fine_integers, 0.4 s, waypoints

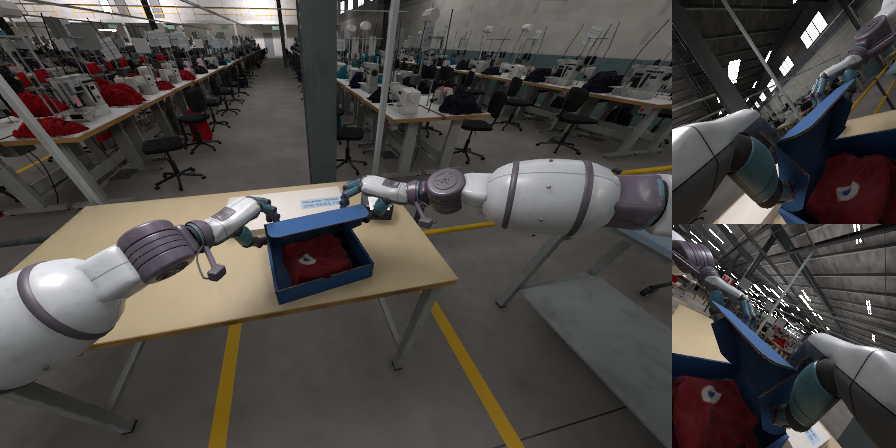R 739 -175 185, 37 45 -82, 50 65 58, 41, tips 22 27 154, 30 89 154, 6 89 154. L 703 72 184, 45 -35 -82, -65 49 -57, 39, tips 21 -28 153, 30 -88 155, 6 -88 154. Base. Camera 222 -17 575, 76 -15 -63, -20 -98 0
73920,-17477,18452,9077,26574,8384,4109,2194,2723,15353,2975,8864,15449,579,8881,15432,70268,7186,18391,-12323,24852,-7862,3941,2145,-2837,15312,2992,-8794,15458,597,-8841,15438,0,0,0

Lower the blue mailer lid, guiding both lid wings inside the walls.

73090,-17517,17588,9102,26580,8410,3969,2394,2923,15253,2972,8870,15446,577,8875,15436,69488,7002,17563,-12342,24846,-7893,3807,2343,-2941,15314,2920,-8782,15474,598,-8882,15434,7,0,-2
